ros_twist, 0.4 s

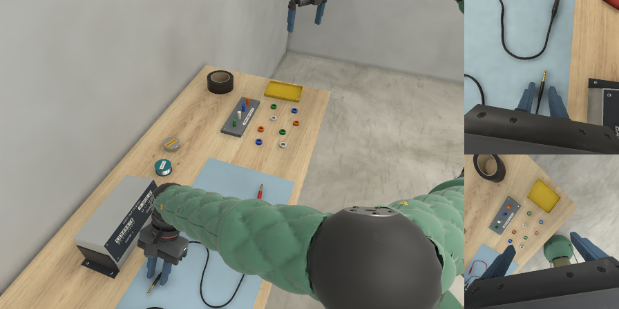R 794 128 339, 0 0 -100, 0 -100 0, 110. L 395 871 17, -25 39 -89, 85 53 0, 27. Camera -4 910 795, 60 -38 -70, -52 -85 1

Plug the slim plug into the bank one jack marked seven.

right_twist: {linear: {x: -0.001, y: -0.003, z: 0.001}, angular: {x: 0.00, y: 0.00, z: 0.00}}
right_gripper: {position: 0.110}
left_twist: {linear: {x: 0.000, y: -0.003, z: 0.001}, angular: {x: 0.00, y: 0.00, z: 0.00}}
left_gripper: {position: 0.000}
